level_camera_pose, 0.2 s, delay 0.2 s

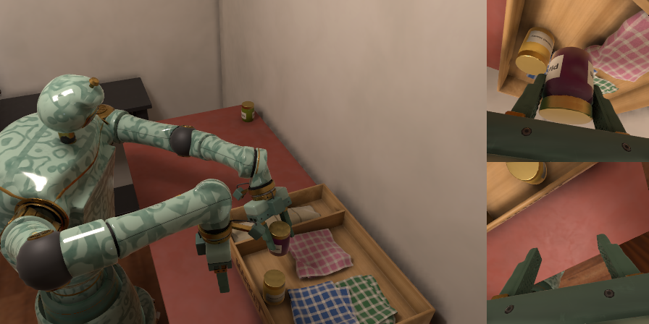R -50 722 562, 7 100 -2, 9 -2 -100, 74. L 88 763 695, 34 85 -40, 76 0 65, 56. Base. Camera 906, 0 60 80, 100 1 0
R488681390507600498509498400074 L522691424534585460576500565056 B500500500

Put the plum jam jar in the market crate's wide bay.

R488680391 L515694429530585457582500557048
